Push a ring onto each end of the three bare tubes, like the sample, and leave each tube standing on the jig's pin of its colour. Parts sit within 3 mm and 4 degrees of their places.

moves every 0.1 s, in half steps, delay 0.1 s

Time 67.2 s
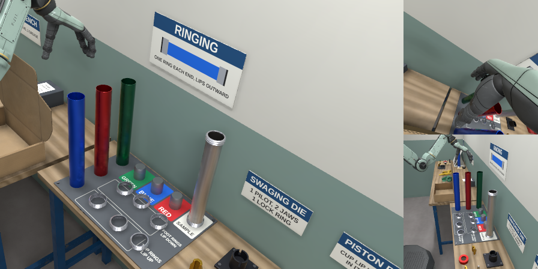C533 R410628535500600500577500564115t519487648i527625649m505626650r484626645e379622444

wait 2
Ri501500500m501500500r500488501
Ri502500500m502500500r500451492
Ri503500500m502500500r502430465
Rm502500500r503439438
Rr504471444
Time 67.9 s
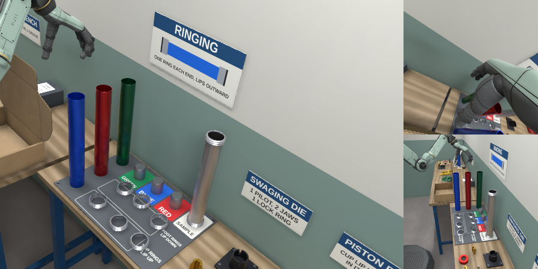C533 R410628535500600500577500564115t519487648i529625649m507626650r483577636e379622444

hold
hold
R502500497i500499500r500500497
R509498477507498497500t500504501i500494501m500496500r500500499
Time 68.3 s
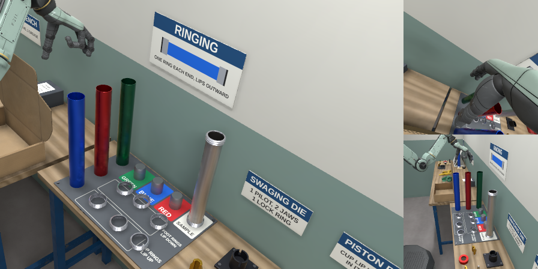C533 R410628535500600500577500564115t519487647i530625649m508626650r487548581e379622444

R518498452516498493500t500507501i500491501m500493500
R525498429521496492500t500510501i500489500m500490500
R532496414525496490500t500510500i500489500m500489500
R535496409526494488500t500510500i500490500m500489500
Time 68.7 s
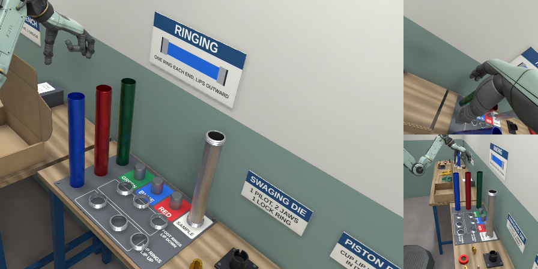C533 R414628526504599510576490565104t520494649i530615650m508619650r487548580e379630433

R534498411525494487500t500511500i500490500m500489500
R529498426516492489500t500511500i500491500m500489500
R523500444507490493500t500505500i500496500m500495500
R528500444493492496500t500504500i501497500m500495500
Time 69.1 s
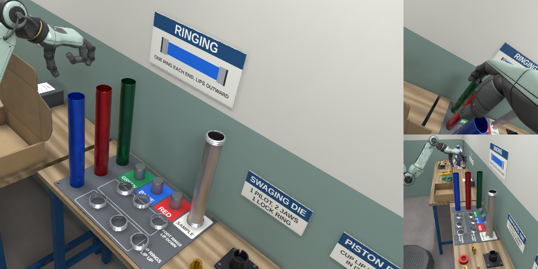C533 R421627508512595528570472565077t520507649i530602650m508605650r487548580e378642410

R532498437480492497500t500499500i501500500m501500500
R529496442477494500500t500505500i500497500m500497500r500500499
R522496453481496500500t499500500i500499500m500499500r499500500
R512496472488498500500t500503500m500498500
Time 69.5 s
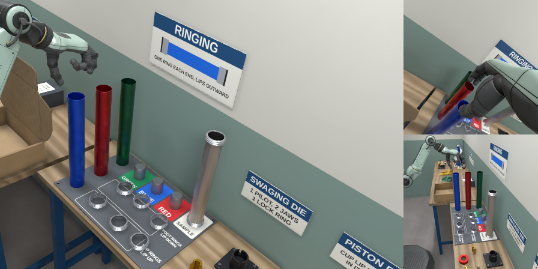C533 R427626494513597520565477572072t520510649i531600650m508602650r487548580e381642406

R504498490t500507500i500496500m500496500r500500499
R500500500497500501500t500501500i500500499m500499500r501500500
Ri500501500
R500502500t500498500r500500501
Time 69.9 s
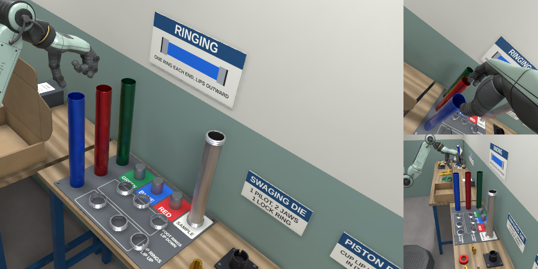C533 R429626490512598515565481574063t520515649i531597650m508598650r487548579e382642407

R502514501495500504500t500499500
R502528501490498508500
R502540501486498510500
R504548500485500512500
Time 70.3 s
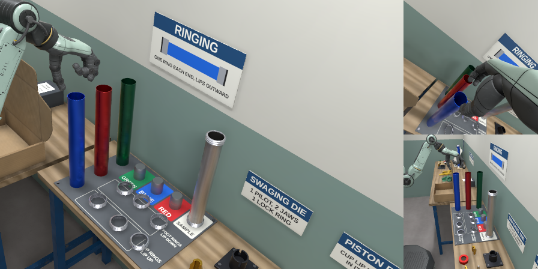C533 R429629490509599511565486575067t519513649i531600650m508599650r487548580e383642408

R504550500488500509500
R502548501491498506500
R500544500494500506500
R500538500496500502500
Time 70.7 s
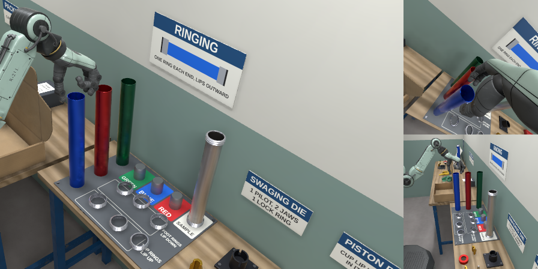C533 R429640490502600501565498576067t519513649i531600650m508599650r487548580e383642407

R500524500497500501500
hold
hold
R500500500t500501500i500499500m500499500
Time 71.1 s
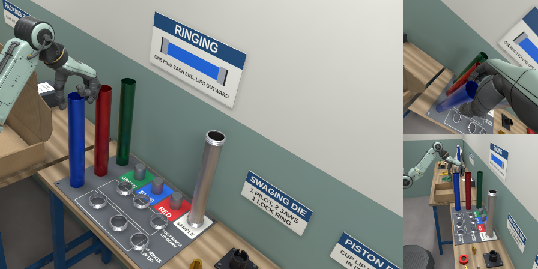C533 R429646490500600499565501576067t519513649i531599650m508599650r487548580e383642405

Rt500505500i500495500m500495500
Rt500508500i500492500m500492500
Rt500510500i500490500m500490500
Rt500511500i500489500m500489500
Rt500510500i500489500m500493500
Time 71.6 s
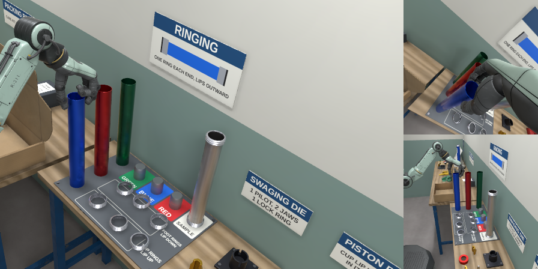C533 R429646490500600499565501576049t520522649i531590650m508590650r487548580e383642405

Rt500498500i500499500m500499500
Rt501509498i499496499m500496498r500500499
Rt502522494i498491497m500491496r500500496
Rt503534491i498485496m499485495
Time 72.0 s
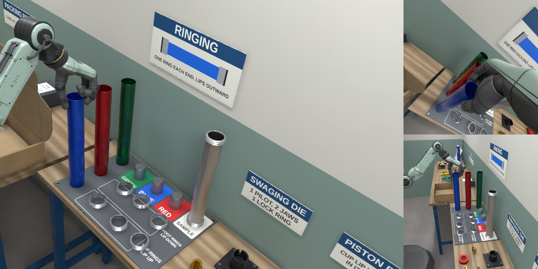C533 R429646490500600499565501576045t520523649i531587650m508587650r487549579e383642405

R500498500t503532491i498484496r500500496
R500480500t503532491i498482496m499484495r500500497
R499456497m500484495r500500497
R506448483506496499500r500500497
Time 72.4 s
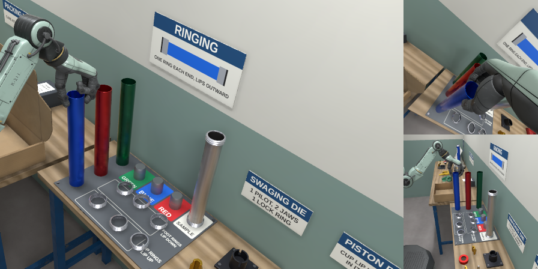C533 R429643490500600499565501576042t520525648i531587650m507586649r487549574e383642406

R516456463509490496500t502532491r500501497
R528472440513484494500
R537484422516480493500r500501497
R538494415517482492500
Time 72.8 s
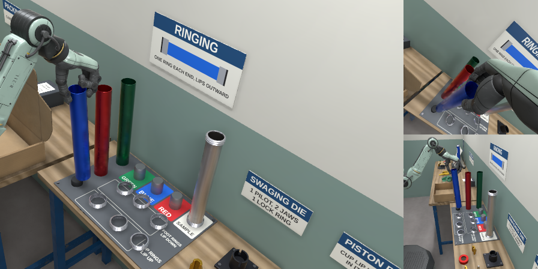C533 R434635481504600508557492582042t520525648i531587650m507586649r487550571e385643403

R535500421517484492500r500501497
R531504427514484492500
R524502428512486491500
R514496424512486491500r500501499
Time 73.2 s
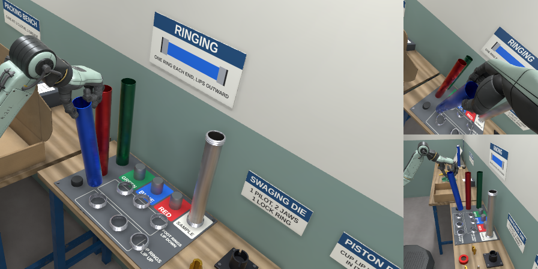C533 R441635463508598521545478587042t519525648i531587650m507586649r487551568e380646387

R508492423512486491500
R503492434511488493500
R499492448509490494500
R498494473
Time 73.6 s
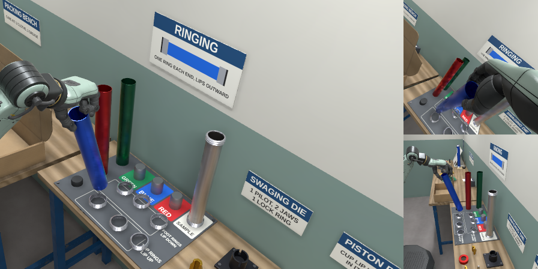C533 R443633448512594531535467588042t519525648i531587650m507586649r487551567e372647379

R500500493
hold
hold
R500520500
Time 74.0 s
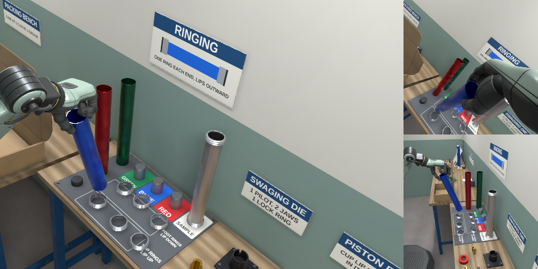C533 R443633446512594532533466588042t519525648i531587650m507586649r487551567e371647379

R499540497
R499546497
R499542497
R499530494
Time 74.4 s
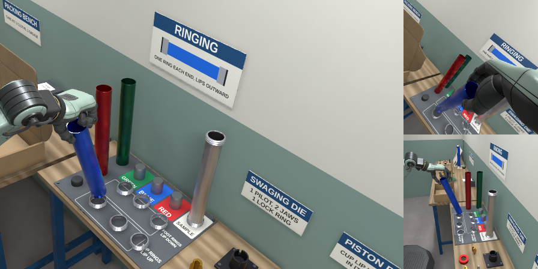C533 R443641446512594532533466588042t519525648i531587650m507586649r487551567e365647377

R496518491
R496508488
R496502491497500501500
R503494514491500504500
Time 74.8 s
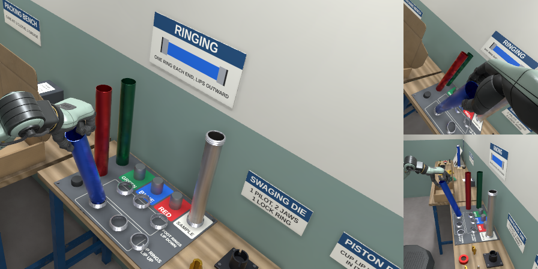C533 R442645443512594531533466588042t519525648i531587650m507586649r487551567e361647376

R514488539485500505500
R522488556481500507500
R527490563479500508500
R526490565479500508500
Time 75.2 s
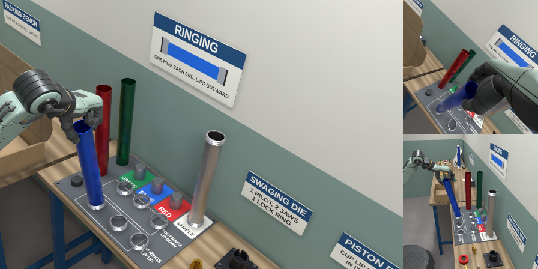C533 R446644452507598519534480592042t519525648i531587650m507586649r487551567e373647380

R521492560479500508500
R516494550484500507500
R512496538490500505500
R509500527492500502500
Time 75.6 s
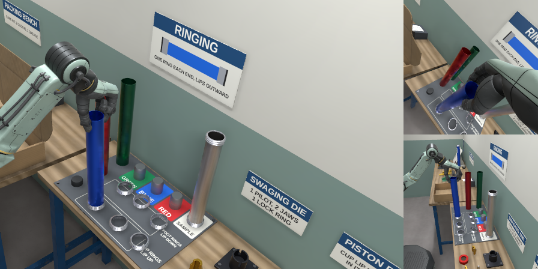C533 R450643464501600504535496593042t519525648i531587650m507586649r487551567e390644393

R508500521494500501500
R504500512497500501500
hold
hold
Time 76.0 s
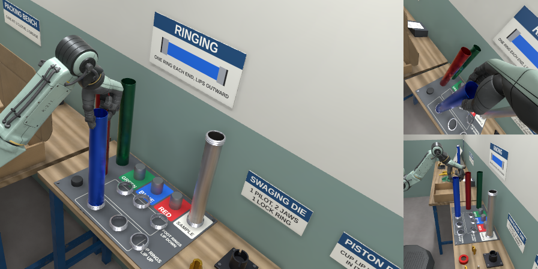C533 R451643468500600500535500594042t519525648i531587650m507586649r487551567e394642398

hold
hold
R500506500
R502512501
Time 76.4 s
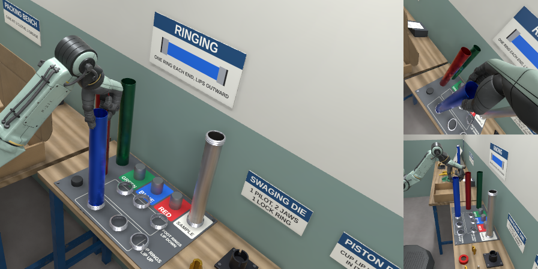C533 R451643468500600500535500594042t519525648i531587650m507586649r487551567e394642398

R500512500
R500506500
R498492499
R500476500
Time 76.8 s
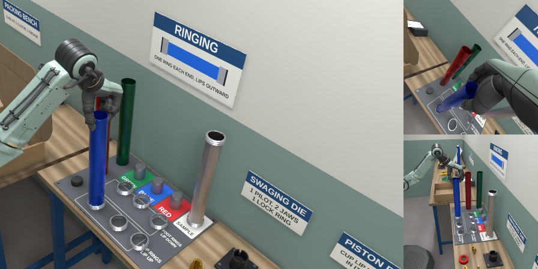C533 R451645468500600500535500594042t519525648i531587650m507586649r487551567e393642397

R503456502500502500500
R508442503500506500500t502532491m500485496
R516448508500514500500
R527462517500522500500
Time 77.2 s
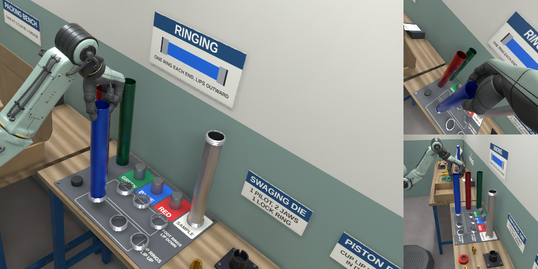C533 R453635468501600500539500592042t519525648i531587650m507586650r487551567e398640401

R543474526500530500500
R555482532500534500500t502531491
R566488538500536500500
R577492543500536500500
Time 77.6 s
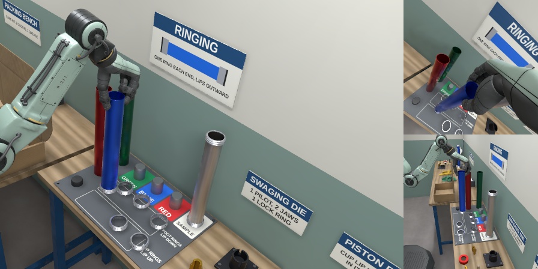C533 R463630474500600500559500581042t519525648i531587650m507586650r487551567e404636408

R584496547501536498500t502530492i498483496m501486495
R585496548501536498500
R580496545501534498500
R575496542500536496500
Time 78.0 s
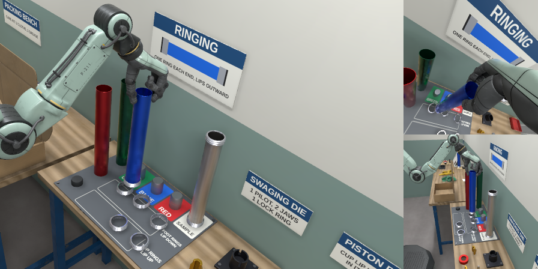C533 R482629485498600500579501561042t519525648i531587650m508586650r487551567e412629417

R566496538500536496500
R556496535501532498500
R545496526501526498500t503529492i498484496
R530496516501518498500
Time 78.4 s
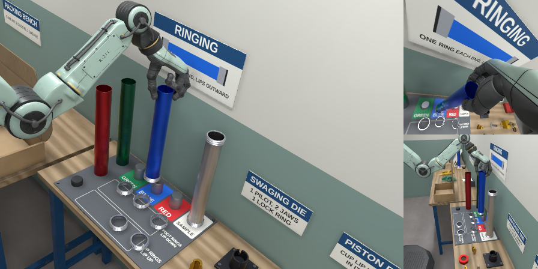C533 R496629493499600500592501539042t519525648i531587650m508586650r487551567e418620426

R514498508501510498500
R503498502
hold
hold
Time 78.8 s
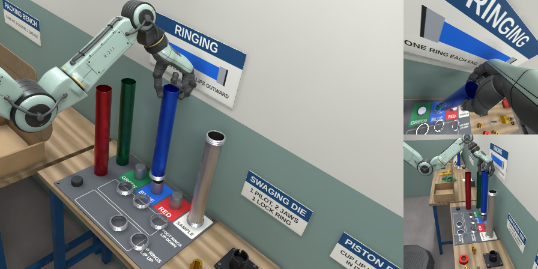C533 R499629494499600500594501533042t519525648i532587650m509586650r487551567e420617429

R501512494499500497500
R504522490
R503524492
R500516496
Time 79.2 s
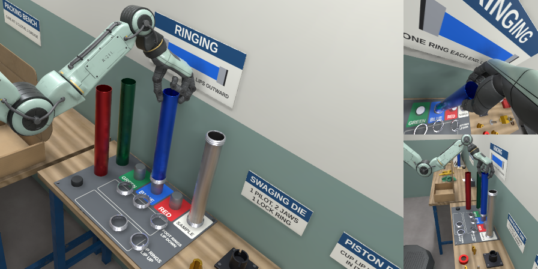C533 R499632493500600500594500533042t519525648i532586650m509586650r487551567e419619428

R498510499
hold
R500498500
hold
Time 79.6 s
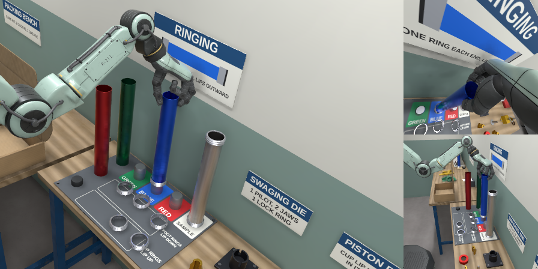C533 R499634493500600500594500533042t519525648i532586650m509586650r487551567e418620427

hold
Rt504529492i497484496
R500506500
R499520502
R498530503
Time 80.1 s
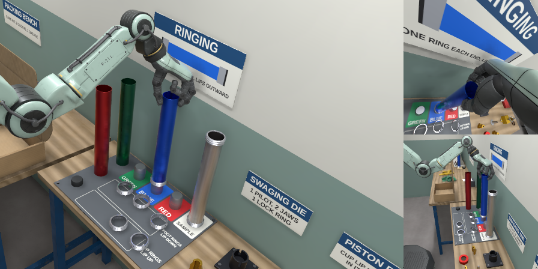C533 R499635493501600500594500533042t520525648i531587650m509586650r487551567e418620427

R499534506
R500534507
R501530503
R500518500
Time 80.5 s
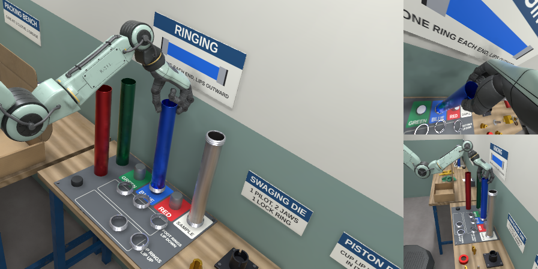C533 R499642494500600499594500533042t520525649i531587650m509586650r487551567e417622426

R498508499
hold
hold
Rt503530492m499486496
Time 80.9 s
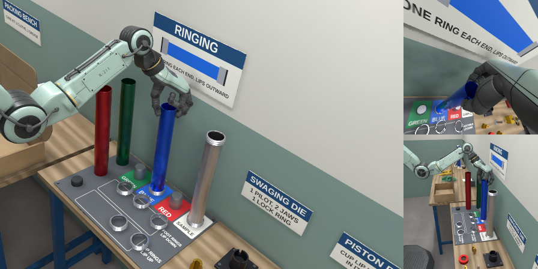C533 R499645494500600500594500533042t520525649i531587650m509586650r487551567e416622425

Rt501516497i499492498m500493498
Rt500499500i500499500m501500500
Ri500501500m501500500
Rm500501500
Rt500501500i500501500
Rt500500499i500501500m500501500
Rt500496500i500505500m500505500r500500501
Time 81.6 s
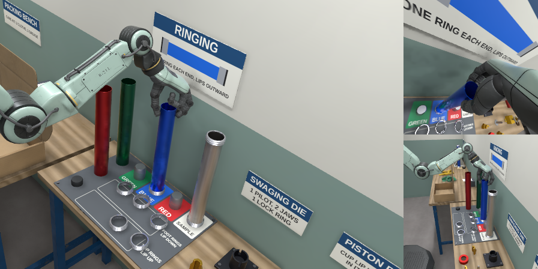C533 R499645494501600500594500533047t520522649i531589650m509588650r487551567e416623425

Rt500492500i499509500m500510500r500498506
Rt500494500i499507500m500508500r500497508
Rt500497500i500503500m500504500r500497508
Rr500499506
